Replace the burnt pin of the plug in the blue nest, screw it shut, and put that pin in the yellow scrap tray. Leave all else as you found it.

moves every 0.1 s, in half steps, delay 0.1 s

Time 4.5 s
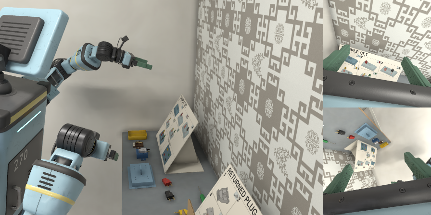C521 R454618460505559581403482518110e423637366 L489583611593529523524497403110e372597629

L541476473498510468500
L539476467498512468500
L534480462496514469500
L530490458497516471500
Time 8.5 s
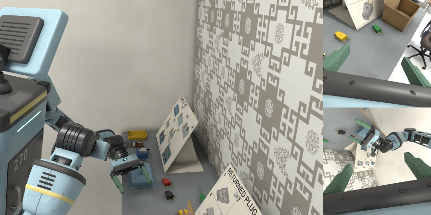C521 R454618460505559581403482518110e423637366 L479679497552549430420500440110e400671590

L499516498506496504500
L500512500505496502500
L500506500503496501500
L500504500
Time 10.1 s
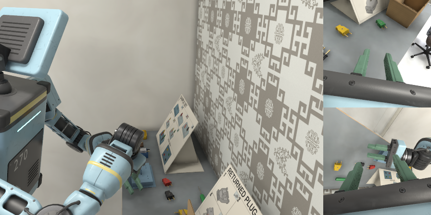C521 R476653481488589545422464551065e443632397 L479683497553553434422500437032e399673588

R565584480445528498500
R569570464445528492494
R565548457452524489500
R553526459465520488500
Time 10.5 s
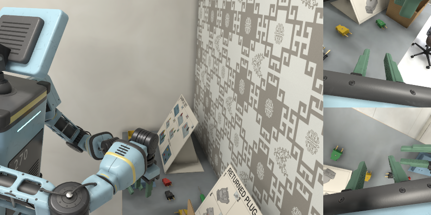C521 R490669475497600508434492575047e447626409 L479683497553553434422500437032e399673588

R529510475482512492500
R510502492
hold
hold
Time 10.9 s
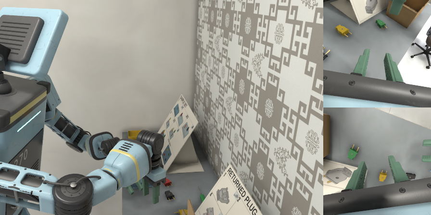C521 R494670472501600500438500578047e448625411 L479682497553553434422500437032e399673588

hold
B501500505
B504500513
L500500500 B507500523
B510500532
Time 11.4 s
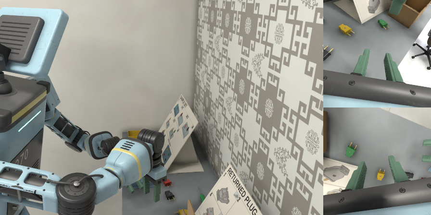C521 R495670475501600500436500577047e450625412 L480682500555553435424500435032e398673589

B512501540
B514501548
B516501555
B518501562
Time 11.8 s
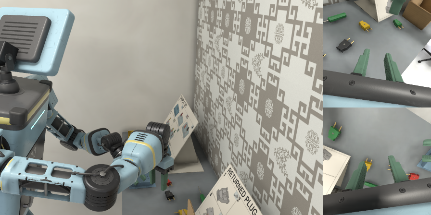C521 R501670493501600500426500568047e463625423 L482682516563553443433500426032e390673592

B520501567
B521501572
B522502576
B522502578
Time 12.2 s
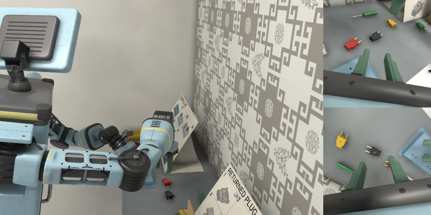C521 R505670523500600501414500550047e482625445 L482682540574553458450500413032e376673596

B523502579
B523502579
B523502579
B522502577
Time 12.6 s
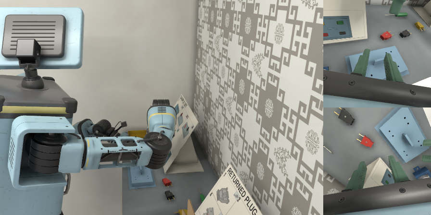C521 R501670557500600501404500528047e497625476 L474682569582553477472500404032e359673597

B522501573
B520501569
B519501564
B517501558
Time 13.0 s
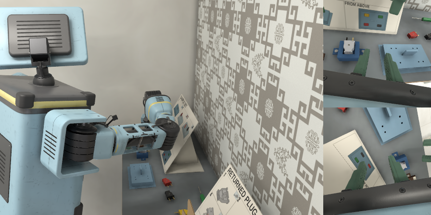C521 R489670589500600501400500504047e506625514 L460683594585553497497500400032e339673592

B515501551
B513501544
B510501536
B507500527
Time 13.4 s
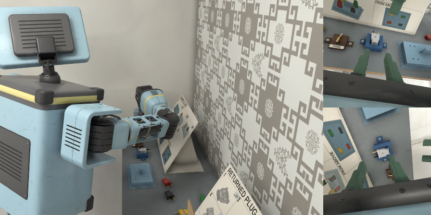C521 R479670606500600501401500490047e506625534 L450683607584553509511500401032e330673588

B505500518
B503500508
hold
hold
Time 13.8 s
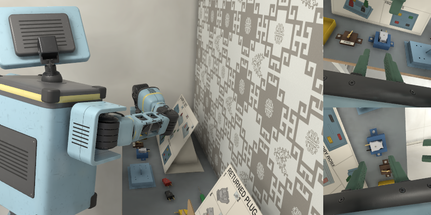C521 R476670610500600501401500486047e505625539 L447683610584553512514500401032e328673587

hold
hold
hold
R521506472 L504500500
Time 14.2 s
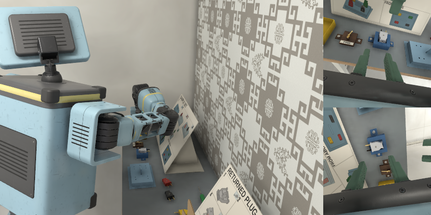C521 R476670610500600501401500486047e505625539 L447682610584553512514500401032e328673587

R544510439503500501500 L506500500
R559512420504500500500
R563514415504500500500
R562514413504500500500
